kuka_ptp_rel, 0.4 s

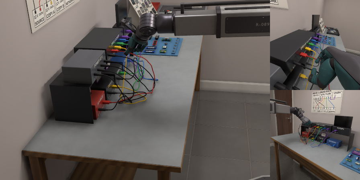R joints -15 88 131 -42 -65 115, 777 79 207, 52 13 -85, 20 -98 -2, 5, tips 18 31 104, 18 65 105, 6 36 85, -8 32 78, -18 33 70. Torso joints 697. Base. Camera 124 1388 777, 38 -80 -46, -91 -41 -4

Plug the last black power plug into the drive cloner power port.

PTP_REL {A1 2.94, A2 -2.45, A3 -57.2, A4 1.43, A5 2.68, A6 -1.64}
SET_middle({middle_x 0.0, middle_y -0.1, middle_z 1.2})
